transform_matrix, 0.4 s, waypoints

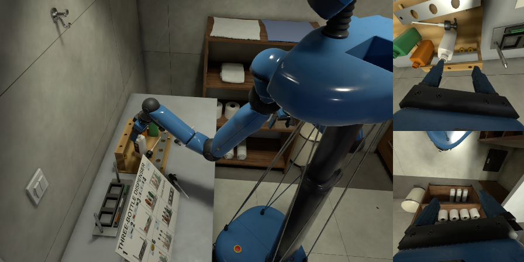R 250 -230 959, 24 -2 -97, 45 89 9, 94. L 587 441 1035, 39 16 -91, -39 92 -1, 67. Base. Camera -352 888 1979, 56 -49 -67, -64 -77 2
right matrix: -0.861 0.449 0.239 0.250 0.458 0.889 -0.019 -0.230 -0.221 0.093 -0.971 0.959; gripper: 0.094
left matrix: -0.832 -0.393 0.393 0.587 -0.360 0.920 0.157 0.441 -0.423 -0.011 -0.906 1.035; gripper: 0.067
base: 0.000 0.000 0.000

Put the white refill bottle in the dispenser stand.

left matrix: -0.867 -0.288 0.407 0.620 -0.260 0.958 0.124 0.410 -0.426 0.001 -0.905 0.991
